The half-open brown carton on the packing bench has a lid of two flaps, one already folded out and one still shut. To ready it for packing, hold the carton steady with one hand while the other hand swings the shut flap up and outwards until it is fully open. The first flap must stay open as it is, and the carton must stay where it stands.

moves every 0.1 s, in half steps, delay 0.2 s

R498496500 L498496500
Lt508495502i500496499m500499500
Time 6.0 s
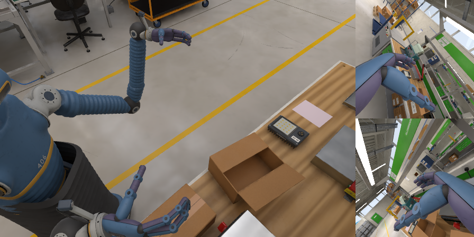C550 R487624305565483574573489433116t515473639i523611642m506611642r489611637e382696191 L495635477545489411411486457116t515527639i523389642m506389642r489389637e418756500

Lt539472504i501482493m500490500r500495499
R496498500 Lt567433490i502471487m499466495r498480496
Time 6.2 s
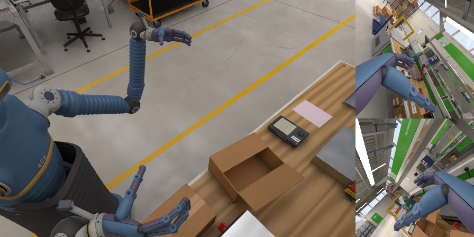C550 R487624305565483574573489433116t515473639i523611642m506611642r489611637e382696191 L495635477545489411411486457116t515527639i523389642m506389642r489389637e418756500

Lt562400465i503460475m499458490r495466488
Lt517389446i502475483m498458482r493460480
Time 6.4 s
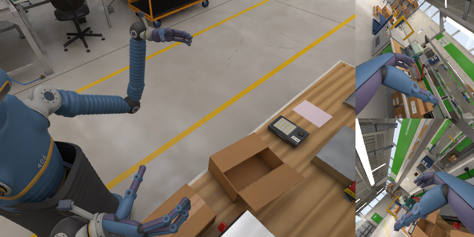C550 R487624305565483574573489433116t515473639i523611642m506611642r489611637e382696191 L495635477545489411411486457116t541511643i524377638m506382642r489385637e418756501

Lt483419455i501487489m499474483r495474484
Lt474459477i501492491m499488489r497487490
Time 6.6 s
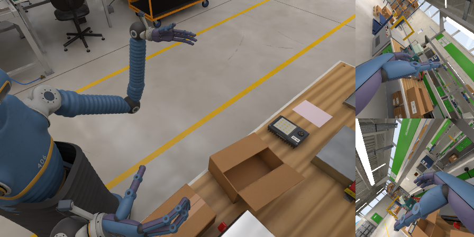C550 R487624305565483574573489433116t515473639i523611642m506611642r489611637e382696191 L495635477545489411411486457079t592444619i526351623m505350635r486360630e418756501

Lt487489495i500498497m500498497r499495494
Lt496498500i499521512m500513509r500503502
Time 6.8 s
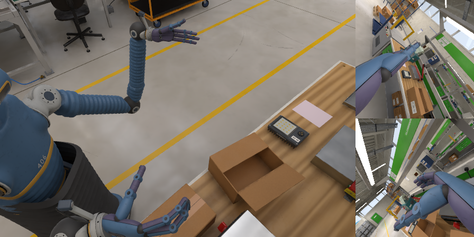C550 R487624305565483574573489433116t515473639i523611642m506611642r489611637e382696191 L495635477545489411411486457033t571385586i526344616m504332622r482342617e418756501

Lt502502502i497553516m500546518r502528516
Lt504504503i496566505m500567509r504557516
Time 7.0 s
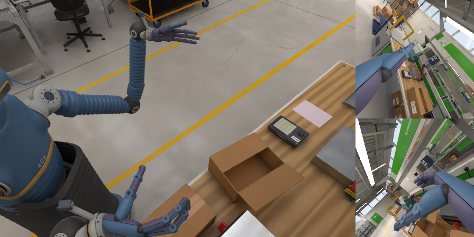C550 R487624305565483574573489433116t515473639i523611642m506611642r489611637e382696191 L495635477545489411411486457031t568384586i527343615m504333622r482340615e418756501

Lt504505503i497551492m500559498r504566505
Lt503504503i499525491m501538489r503548493
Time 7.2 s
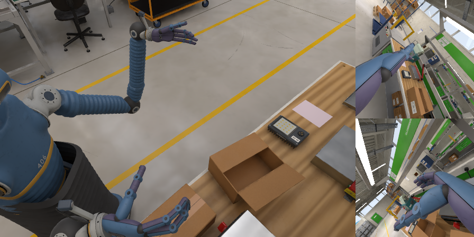C550 R487624305565483574573489433116t515473639i523611642m506611642r489611637e382696191 L495635477545489411411486457000t570386587i523394630m504378639r484371632e418756501

Li500509496r501523493
Lr501509496
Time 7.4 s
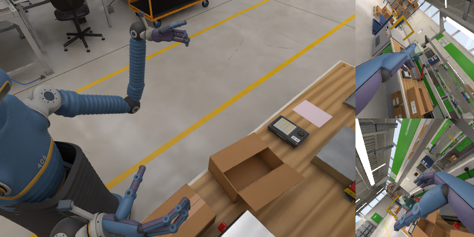C550 R487624305565483574573489433116t515473639i523611642m506611642r489611637e382696191 L495635477545489411411486457000t572389589i522418621m505409632r487412628e418756501

Lr500505497
R500482506494502504500t500503501i500496500m500496500r500496500 L510500482506502496500
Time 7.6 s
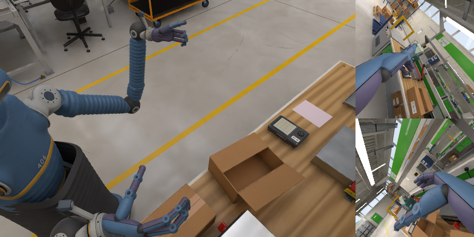C550 R487624305565483574573489433116t515473639i523611642m506611642r489611637e382696191 L495635477545489411411486457000t573390590i522420621m505416629r487419625e418756501

R502460518484504508500t500506502i500493500m500493500r500493500 L530506456516506492500
R510448530474504512500t500509502i500490500m500490500r500490500 L549512432524510488500
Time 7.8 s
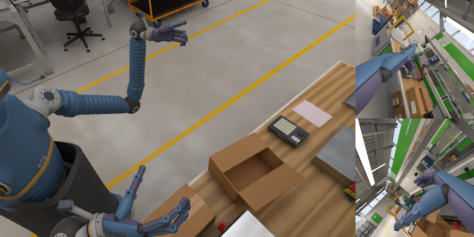C550 R487623305565484574573489433116t515474639i523610642m506610642r489611637e383695191 L495635476544491411411488457000t573390590i522420620m505416628r487422623e418756500

R516452534468504514500t500510501i500490500m500489500r500490500 L561518415532512486500
R524466534466502512500t500509503i500489500m500489500r500489500e546434520 L567520405534514484500
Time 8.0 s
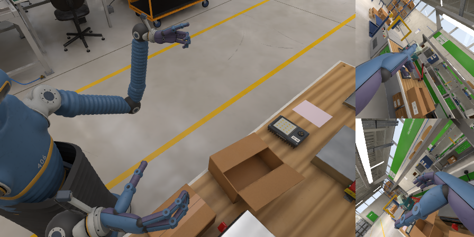C550 R488620307567491574573487433113t515477640i523605642m506606642r489606637e385693192 L499636471542495409409493458000t573390590i522420620m505416628r487423622e419755500

R500498496500500500500t500509501i500489500m500489500r500489500 L478488524490496504500e494508500
Rt500511501i500489500m500490500r500489500
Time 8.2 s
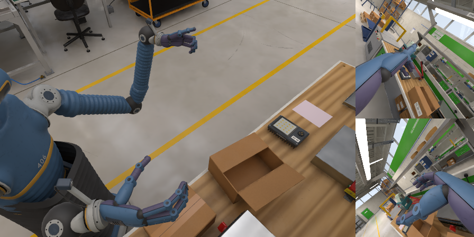C550 R489618309567495574573486433099t515484641i523598642m506598642r490599637e388688193 L506639462537504407407502463000t573390590i522420620m505416628r487423622e421754498

Rt500512500i500490500m500489500r500489500 L462486544
R500498500t500505499i500490500m500489500r500489500
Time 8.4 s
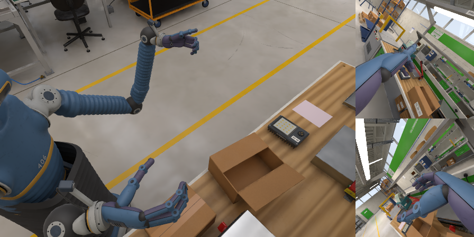C550 R490618308567495574573486433086t515490643i523591642m506592642r490592637e389688193 L502637467540499408408498460000t573390590i522420620m505416628r487423622e421754498

Rt500504500i500489500m500489500r500489500
R498496500t500504498i500489500m500489500r500490500 L496494498
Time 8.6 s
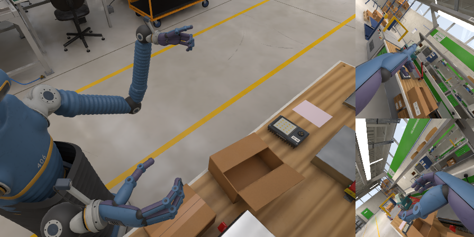C550 R489618308567495574573486433073t515497643i523585642m506585642r490585637e388688193 L501637468540498408408496460000t573390590i522420620m505416628r487423622e420755499

Rt500507499i500494500m500494500r500495500 L494494500
R496496498t500506500i500495500m500495500r500495500
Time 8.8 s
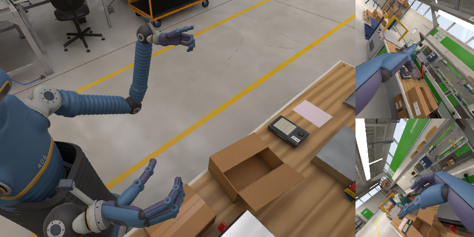C550 R489618308567495574573486433066t515496643i523578642m506578642r490578637e389688193 L502637468540498408408496460000t573390590i522420620m505416628r487423622e420755499

Rt500507501i500496500m500496500r500496500
Rt500509501
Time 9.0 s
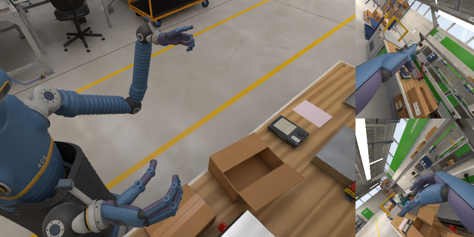C550 R489618309567495574573486433057t515501643i523573642m506573642r490574637e389688193 L501637468540498408408496460000t573390590i522420620m505416628r487423622e420755499

Rt500505501
R496496498t500505500
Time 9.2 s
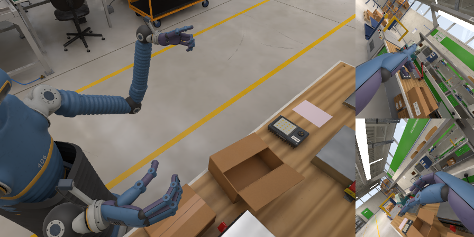C550 R489618309567495574573486433048t515507644i523570642m506570642r490571637e389688193 L501637468540498408408496460000t573390590i522420620m505416628r487423622e420755499

Rt500501500i500499500
Rt500506501i500496499m500498499e490480494
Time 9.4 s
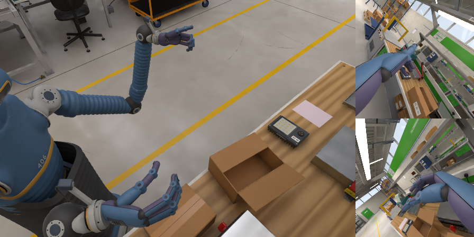C550 R489618309567495574573486433045t515509644i523569642m506569642r490571637e389688193 L501637468540498408408496460000t573390590i522420620m505416628r487423622e420755499

Rt499502500i500501500m500501500e482464488
R496498498i500501500m500501500
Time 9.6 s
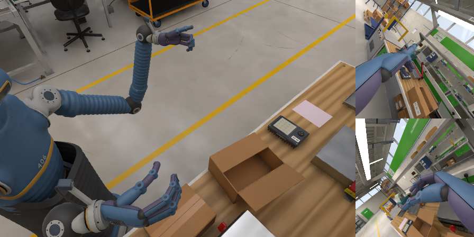C550 R489618309567495574573486433042t515511644i523568642m506569642r490571637e388687193 L501637468540498408408496460000t573390590i522420620m505416628r487423622e420755499

R502504498
hold
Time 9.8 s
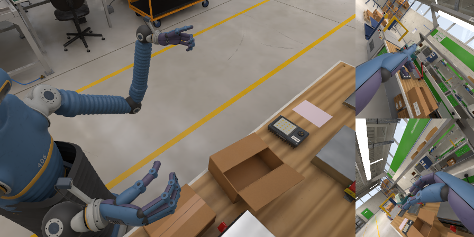C550 R489618309567495574573485433041t515513644i523569642m506569642r490571637e388687193 L501637468540498408408496460000t573390590i522420620m505416628r487423622e420755499

hold
R496496500
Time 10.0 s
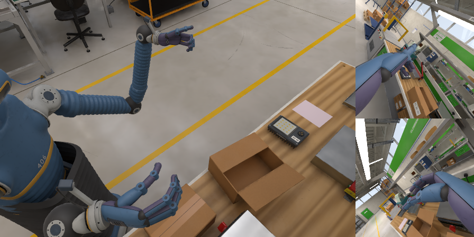C550 R489618308567495574573486433041t514513644i523569642m506570642r490571637e388687193 L501637467540498408408496460000t573390590i522420620m505416628r487423622e420755499

L498498500
R498502498
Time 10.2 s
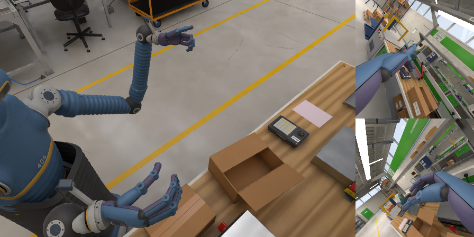C550 R489618309567495574573486433041t514513644i523569642m506570642r490571637e388687193 L501637468540498408408496460000t573390590i522420620m505416628r487423622e420755499

R498508498502500498500
R496516494504498496500
